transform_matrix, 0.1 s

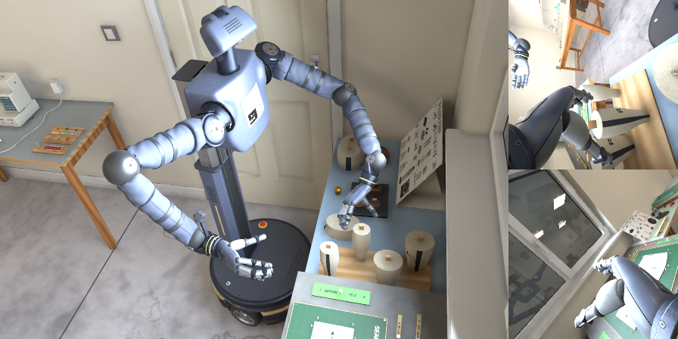R 380 -481 459, 83 55 -9, 56 -82 12, 96, tips 15 -12 123, 21 106 124, 4 106 125, -13 107 122, -28 104 102. L 523 -78 193, 37 -44 -82, 76 65 0, 96, tips 15 20 119, 21 -103 125, 4 -104 125, -13 -103 121, -28 -101 104. Base. Camera 831 -1106 1477, -42 61 -68, 88 44 -15
right matrix: 0.010 0.558 0.830 0.380 0.155 -0.821 0.550 -0.481 0.988 0.123 -0.095 0.459; gripper: 0.096; thumb: 0.015 -0.012 0.123; index: 0.021 0.106 0.124; middle: 0.004 0.106 0.125; ring: -0.013 0.107 0.122; little: -0.028 0.104 0.102
left matrix: -0.532 0.762 0.370 0.523 0.624 0.648 -0.437 -0.078 -0.573 -0.002 -0.820 0.193; gripper: 0.096; thumb: 0.015 0.020 0.119; index: 0.021 -0.103 0.125; middle: 0.004 -0.104 0.125; ring: -0.013 -0.103 0.121; little: -0.028 -0.101 0.104
base: 0.000 0.000 0.000

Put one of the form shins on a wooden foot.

left matrix: -0.532 0.762 0.370 0.526 0.624 0.648 -0.437 -0.080 -0.573 -0.001 -0.820 0.189; gripper: 0.095; thumb: 0.015 0.012 0.123; index: 0.021 -0.096 0.125; middle: 0.004 -0.098 0.125; ring: -0.013 -0.097 0.121; little: -0.028 -0.098 0.106
